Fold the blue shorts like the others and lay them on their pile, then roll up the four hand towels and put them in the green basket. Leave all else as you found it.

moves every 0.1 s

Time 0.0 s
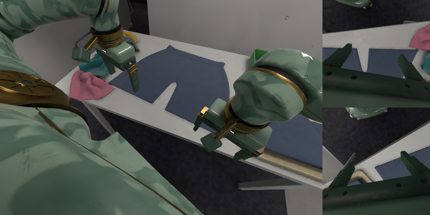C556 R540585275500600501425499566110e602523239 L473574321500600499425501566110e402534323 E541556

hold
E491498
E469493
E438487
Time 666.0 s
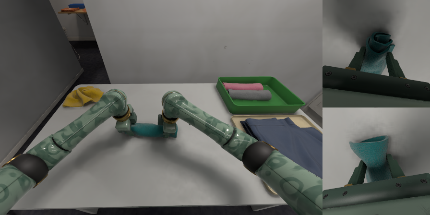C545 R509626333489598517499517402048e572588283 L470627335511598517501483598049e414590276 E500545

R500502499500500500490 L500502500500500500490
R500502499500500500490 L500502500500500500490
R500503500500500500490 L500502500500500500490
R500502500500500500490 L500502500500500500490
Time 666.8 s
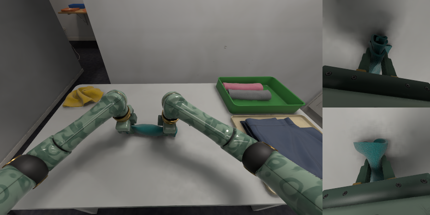C545 R508627334489598518499518402025e572588283 L470628335511598517501483598024e414590276 E500545

R500501500500500500490 L500501500500500500490
R500502499500500500490
R501502499500500500490
hold
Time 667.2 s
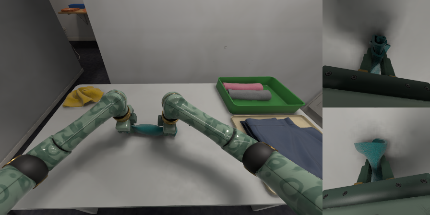C545 R508627333489598518499518402021e573589283 L470628335511598517501482598020e414590276 E500545

L500502499499500501493
L500502499499500501504
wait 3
L500502500
hold
hold
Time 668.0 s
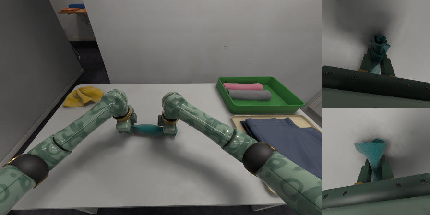C545 R508627333489598518499518402021e573589283 L470628335511598517501483599020e414590276 E500545

R501493502499500499500 L500493500500500500492
R503483504500500498500 L501483500501499501500
R505471506501500498500 L503471500502499502500
R507463508502500498500 L506463501503499502500
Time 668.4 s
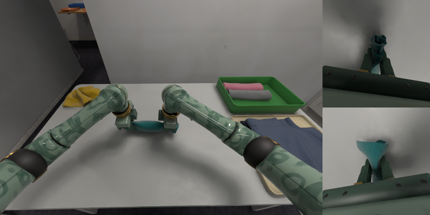C545 R510618335491598519500519402021e573585285 L471619335509598519500481598018e413587278 E500545

R511460509502501497500 L510460503503500502492
R515462509502501497500e507479512 L515461506503500503500
R520464509503501497500 L520462509503499503504
R523466509503500497500 L523465510503499502500
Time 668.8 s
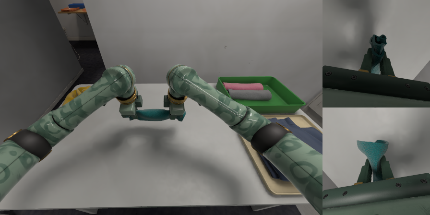C545 R517602339495597523499523403021e576576290 L478603338505597523500477597018e417577287 E500545

R520472507502500498500 L521473509503500502500
R514481505502500499500 L515482507e517489510
R508491502 L508491504
R503497500 L502496501
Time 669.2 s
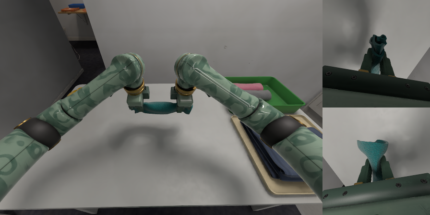C545 R522595341497597525500525403021e581570292 L483597341504597525500475597018e424571292 E500545

hold
L500499500501500500500
hold
hold
B500499500
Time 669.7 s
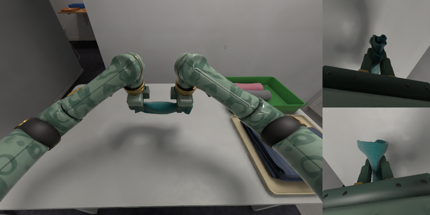C545 R522595341497597525500525403021e581570292 L483596341504597526500474597018e424571292 E500545

B501495499
B503488499
B505479498
B507470497
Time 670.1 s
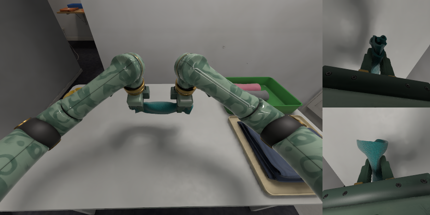C545 R522595341497597525500525403021e582570292 L483596341504597526500474597018e424571292 E500545

B508462496
B510454495
B512447495
B513442494
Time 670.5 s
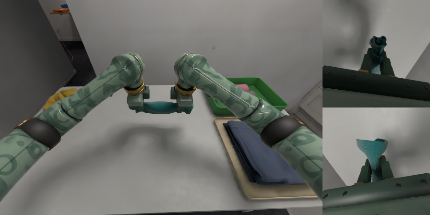C545 R522595341497597525500525403021e582570292 L483596341504597526500474597018e424571292 E500545

B514438494
B514434494
B515432493
B515431493
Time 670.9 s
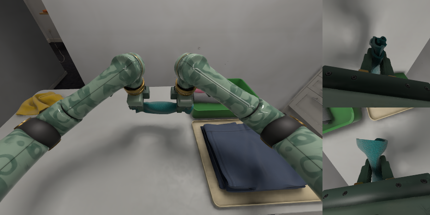C545 R522595341497597525500525403021e581570292 L483596341504597526500474597018e424571292 E500545

B515431493
B515433493
B514437493
B513441494
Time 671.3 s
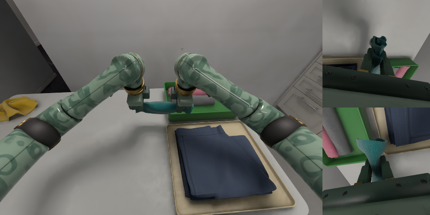C545 R522595341496597525500525403021e581570292 L483596341503597526500474597018e423571292 E500545

B512446495
B511452495
B509459495
B507467497
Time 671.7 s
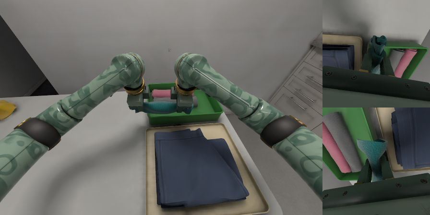C545 R522595341496597525500525403021e581570292 L483596341503597526500474597018e423571292 E500545

B505476498
B504485498
B502493499
hold
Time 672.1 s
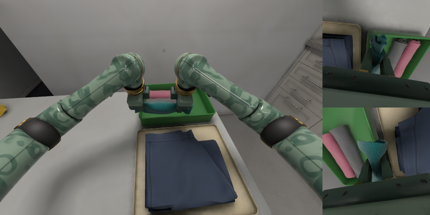C545 R522595341496597525500525403021e581570292 L483596341503597526500474597018e423571292 E500545

hold
hold
hold
E499499
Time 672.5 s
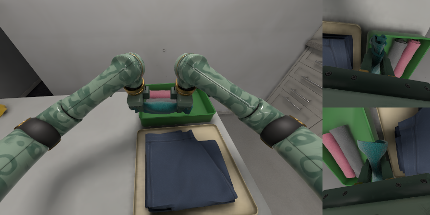C545 R522595341497597525500525403021e581570292 L483596341504597526500474597018e424571292 E500545

E490494
E478489
E473487
hold
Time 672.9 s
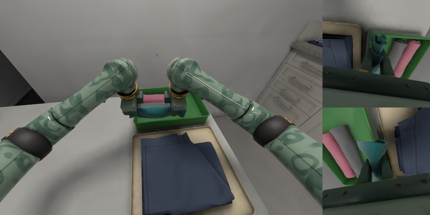C543 R514596341495597525506525403021e577571297 L475597339502597526494474596018e419572286 E496543

hold
hold
hold
hold
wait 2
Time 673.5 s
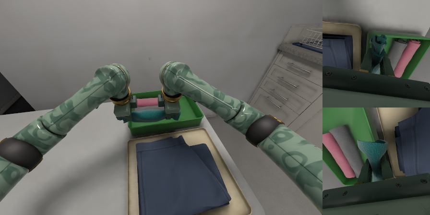C542 R510596342494597525510525404021e574571299 L471598338501597526490474596018e417572283 E494542

R505500508 L505499507500500500500
R511500517499499499500 L511500515499499501500
R516501527498498499500 L517501523498498501500
R519502532499497498500 L520502527498497501500
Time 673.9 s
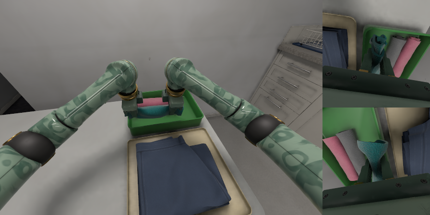C542 R515597350495597522512523403021e574571300 L477598345500597523488477597018e425570286 E494542

R518503531499497498500 L519503526498497501500
R516503527499498498500 L516504523498497501500
R511504521499498499500 L511504518499497501500
R507507515499498499500 L507507512499498501500
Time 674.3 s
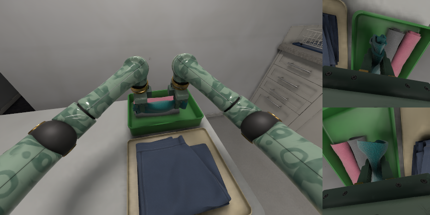C542 R521599361496598519516520403021e571569300 L483600354497598520484480597018e438566290 E494542

R503514509498498499500 L503514508498499500500
R501522505498499499500 L500522506498499500500
R500530503499500499500 L499530504498500500500
R499535502499500499500 L499536502
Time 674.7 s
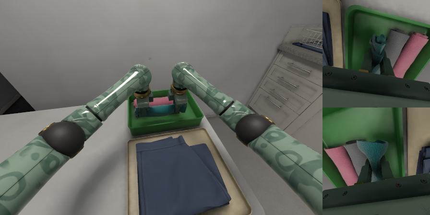C542 R522610364497599516517517403021e568571300 L483611357497599516483483597018e443567290 E494542

R499536502 L499537501499500500500
R499534503 L499535502500500500500
R499526508504500501500 L498526508503500500500
R498517514507500501500 L497517514506500501500
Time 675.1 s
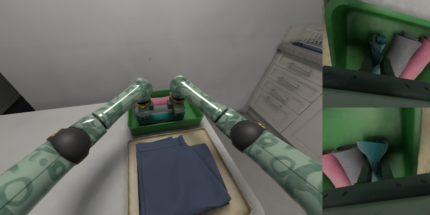C542 R521623367497598519517519403021e565576298 L483624360497598518483481597018e446571288 E494542

R496508517507500501500 L496508518507500501500
R496503517507500501500 L496503518507500501500
R498500512 L497500512
hold
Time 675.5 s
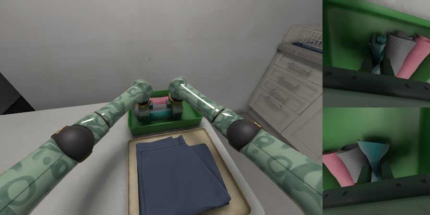C542 R520625373496597525517526405021e563575298 L482626366496597525483475595018e449569289 E494542

hold
hold
hold
R500499503502500500500 L499500503502500501500
R499499506503500501500 L498500506503500501500
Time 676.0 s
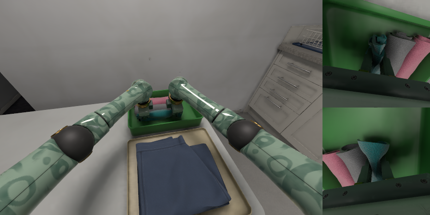C542 R520625373496596526517527405021e563575298 L482626366495596526483474595018e449569289 E494542

R498499507503500501500 L498499507504500501500
R498499507503500501500 L498499507504500501500
R499498507503500500490 L498499507504500501500
R499499506503500500500 L499499507504500501500
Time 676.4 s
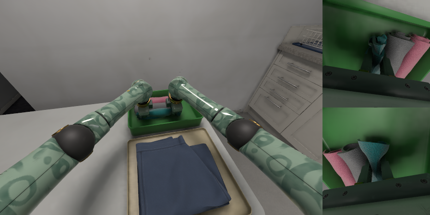C542 R519624376495595530516531406019e561575299 L481626369494595530484469594018e450569289 E494542

R500499504 L499500505
hold
R500499500501500500500
hold
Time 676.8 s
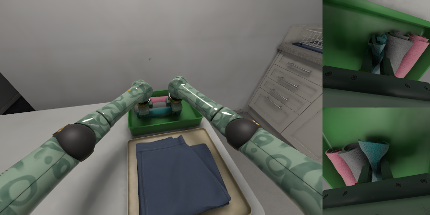C542 R519624377494595532516532407019e561574299 L481626371494594532484467593018e450568289 E494542

hold
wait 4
R500500500501499500513 L500498500500500500515
R500499500500499500540 L500497500500500500540
R501494499501500500534 L500492498501500500540
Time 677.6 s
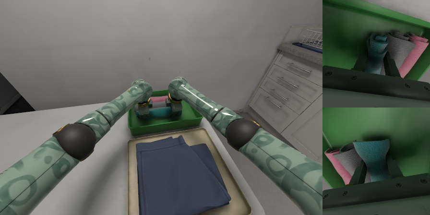C542 R519624377494595532517533407059e561575299 L481625371494595532483467593051e450568289 E494542

R500487497502500501513 L501487497502500500522
R501481496 L501482496502500500500
R501478496501500500503 L501478496
R501477495501500500500 L501477495501500501500
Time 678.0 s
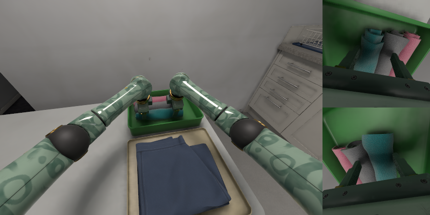C542 R519617376494594534517535408075e565574299 L481618369494594534483465592073e446569289 E494542

R500478494501500500500 L501478494
R501479493501500500500 L501479492501500500500
R502479491 L501479491501500500503
R503480490 L501480489500500500500
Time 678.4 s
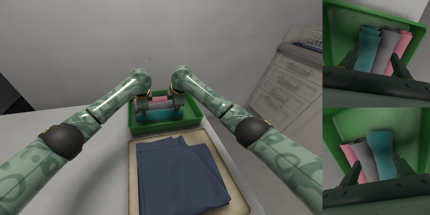C542 R520608373493593536517536408075e569574299 L481609366494593536484464592076e442569289 E494542

R503481490 L501481489
R503485491 L501485490
R502490493 L500490493
R501495496 L500495496
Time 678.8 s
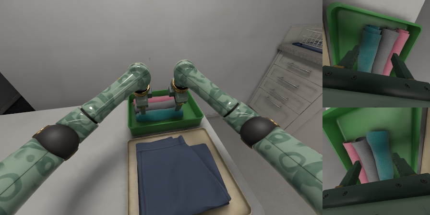C542 R521602369493593536517536408075e572573299 L481603363494593536484464592076e439569289 E494542

hold
hold
hold
hold
R500497495500501500497 L492497494500500500496
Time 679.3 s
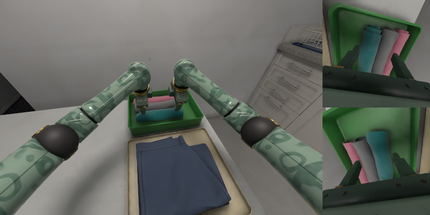C542 R521602369494593535517536408075e572573299 L481603362494593535484464592076e439568289 E494542

R499494490501501500491 L482494489501501500490
R498492485501501500500 L471492484e465507492
R497490481501501500494 L464491480501501500494
R498489479501502500500 L460490478501501500500
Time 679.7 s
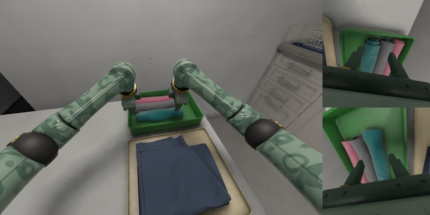C542 R520598362494593537515538409060e574574298 L468599355494593538485462591060e426571286 E494542

R498489479501502500494 L459489477501502500494
R498489479 L460489477
R498489480501501500494 L460489478500501500494
R498488480501502501500 L459490478500501501500
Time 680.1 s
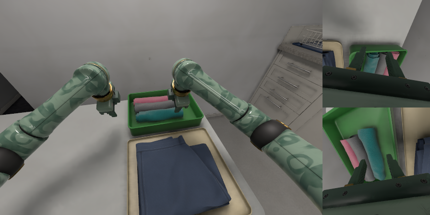C542 R519594354495592539513540409048e578574297 L451595346495592539487460591048e408572278 E494542

R497488479501502501494 L459489477501502501494
R497489479501502500500 L459489477
R498489479500502500494e504494502 L459490477501501500494
R498489480500502500500 L460489477501502500500
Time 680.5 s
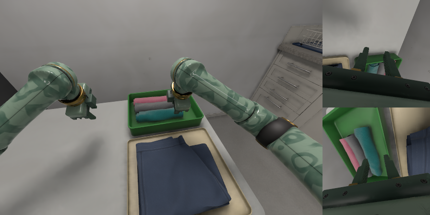C542 R518589345495591541509541409036e581572298 L434590336496591542490458590036e392571268 E494542

R498489480501501500497 L461490478500502500497e472495470
R498491484501501500500 L468491482500501500500e479496476
R499494489 L478494487
R500497495 L489497494
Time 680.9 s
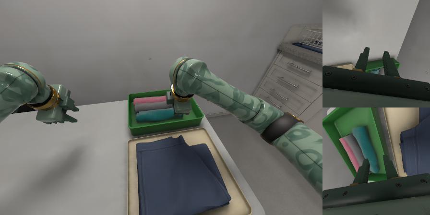C542 R518586339496590542508543410033e583568299 L422587330497591542491458590033e383569257 E494542

L496498498500500501500
hold
hold
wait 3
R499499499
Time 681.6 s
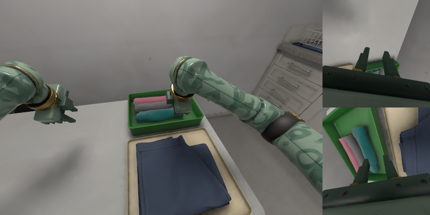C542 R518586339496591542508542410033e583567299 L422587330496591542492458590033e382568256 E494542

hold
R500499500
hold
hold
hold
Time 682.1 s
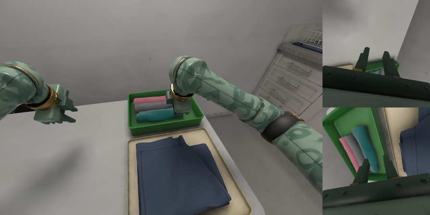C542 R517586339496591542508542410033e583567299 L422587330496591542492458590033e382568256 E494542

B500504501
B500510502
B500515502
B500519503
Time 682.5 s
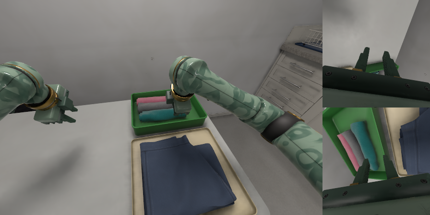C542 R518586339496591542508542410033e584567299 L422587330496591542492458590033e383568257 E494542

B500524504
B501529505
B501534506
B500538507
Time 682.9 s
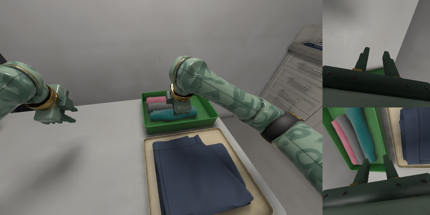C542 R517586339496591542508542410033e585567299 L422587330496591542492458590033e384568257 E494542

B500542508
B500546509
B500549509
B500553509
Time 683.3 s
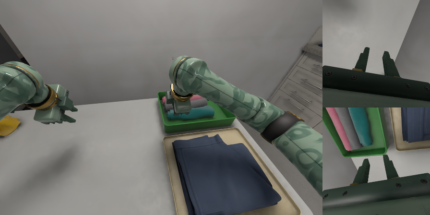C542 R517586339496591542508542410033e586567299 L422587330496591542492458590033e385568257 E494542

B500556510
B500558511
B500561511
B500563511
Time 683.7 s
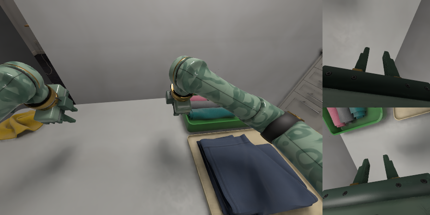C542 R517586339496591542508542410033e587567299 L422587330496591542492458590033e385568257 E494542

B500564511
B500565512
B500567512
B500567512
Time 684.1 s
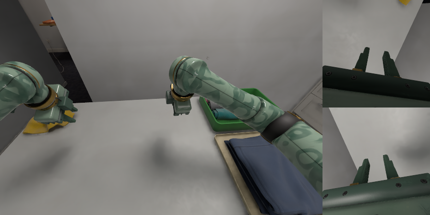C542 R517586339496591542508542410033e587567299 L422587330496591542492458590033e386568257 E494542

B501567512
B501567512
L501500500 B500566512
B500564512
